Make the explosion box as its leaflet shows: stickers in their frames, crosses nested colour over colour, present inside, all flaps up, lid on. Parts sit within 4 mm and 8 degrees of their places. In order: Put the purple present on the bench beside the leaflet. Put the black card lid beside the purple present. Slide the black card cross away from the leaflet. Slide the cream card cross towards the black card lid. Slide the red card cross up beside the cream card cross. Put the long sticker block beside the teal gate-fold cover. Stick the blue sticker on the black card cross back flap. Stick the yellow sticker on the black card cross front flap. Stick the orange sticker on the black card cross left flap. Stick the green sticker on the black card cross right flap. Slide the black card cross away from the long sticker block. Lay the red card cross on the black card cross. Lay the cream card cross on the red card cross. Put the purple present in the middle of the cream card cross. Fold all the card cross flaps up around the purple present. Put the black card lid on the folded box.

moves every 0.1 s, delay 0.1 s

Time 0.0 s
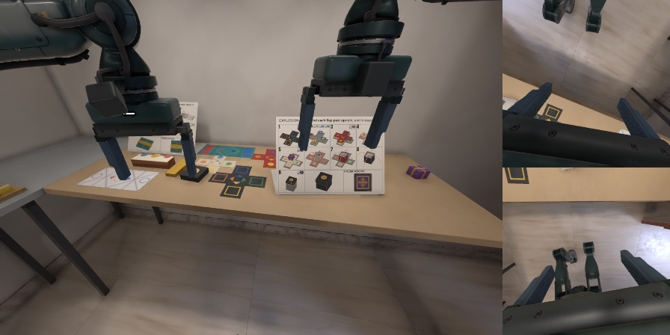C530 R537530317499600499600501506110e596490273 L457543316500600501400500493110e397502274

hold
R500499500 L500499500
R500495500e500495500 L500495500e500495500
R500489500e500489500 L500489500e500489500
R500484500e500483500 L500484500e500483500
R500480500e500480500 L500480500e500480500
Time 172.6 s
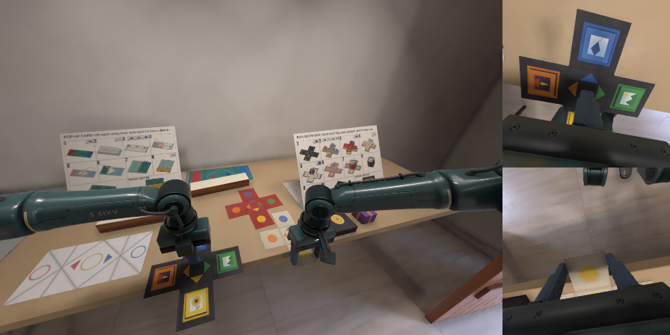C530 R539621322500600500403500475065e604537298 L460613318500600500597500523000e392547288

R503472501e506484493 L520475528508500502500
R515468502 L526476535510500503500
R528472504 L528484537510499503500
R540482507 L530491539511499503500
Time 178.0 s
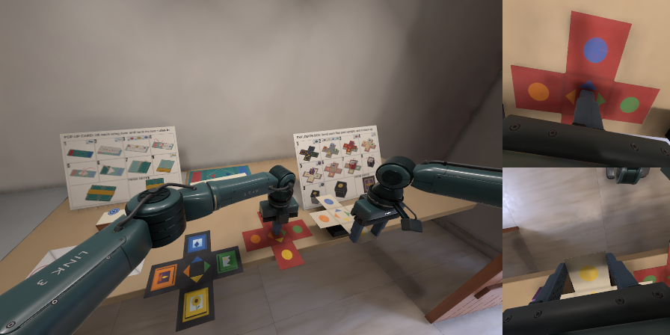C530 R581605330500600500403500475065e626536271 L520620347500600500598500520000e459557304

L501479498
L502463493500500500540
L504462483500499500540
L507471473500498500540
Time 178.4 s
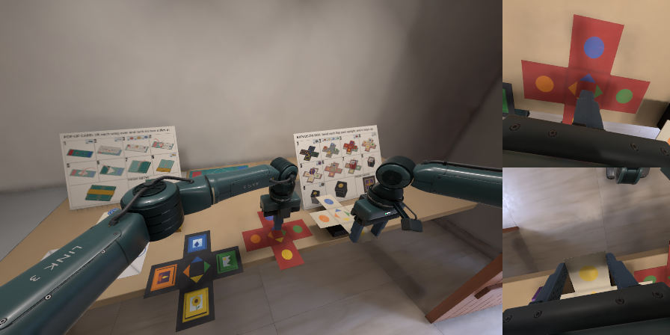C530 R581605330500600500403500475065e626536271 L521611346500600500598500520002e458552305

L510484464500498500540
L510498460499497500540
L510512461499497500540
L509521467499498500540
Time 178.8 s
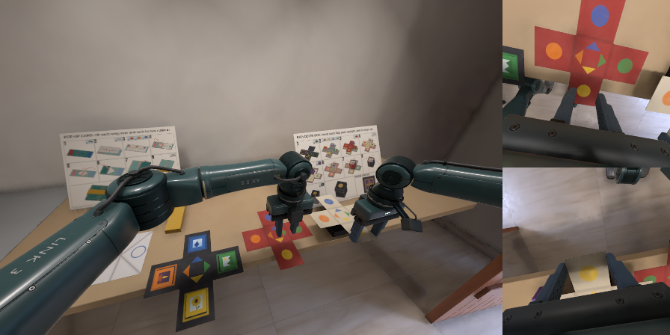C530 R581605330500600500403500475065e626536271 L525604331500600501597499524038e454549306

L505516481499499500540
L501506494499500500534
L500501500500500500500
L500500500
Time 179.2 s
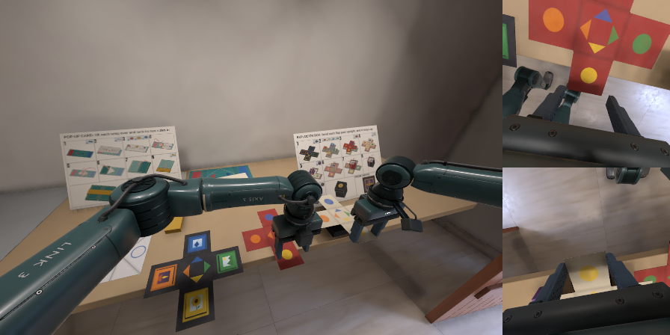C530 R581605330500600500403500475065e626536271 L527610322500600500597500526074e454552306

hold
L500502500
L500517501
L500530501499501501500
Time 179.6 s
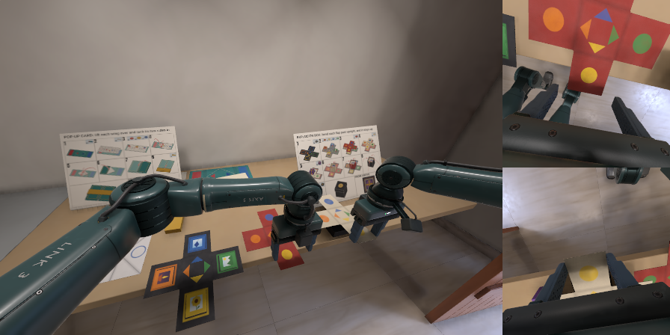C530 R581605330500600500403500475065e626536271 L527610322500600500597500526090e454552306

L500527500
L501516499
L500507500
L500502500
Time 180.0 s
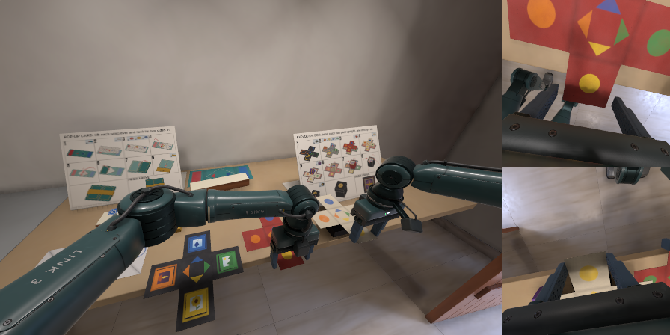C530 R581605330500600500403500475065e626536271 L527620322499600499597501525090e455557305

hold
L500500500500500500497
hold
L500500500500500500497
